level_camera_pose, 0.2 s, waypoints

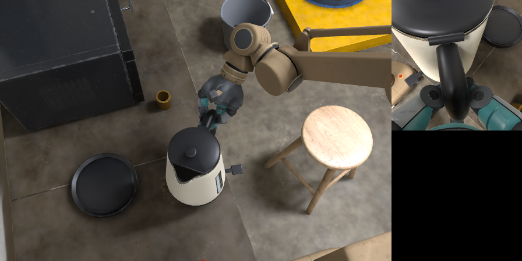R 33 838 423, -41 71 -57, -55 31 78, 33, tips 0 -8 118, 9 5 119, -55 32 121. Camera 1890, 0 90 43, 100 0 0
R508709356459571443445531578033t500500500i500500500m500500500

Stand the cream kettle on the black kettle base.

R500707354450568447456533584018t502517485i478485476m529484496
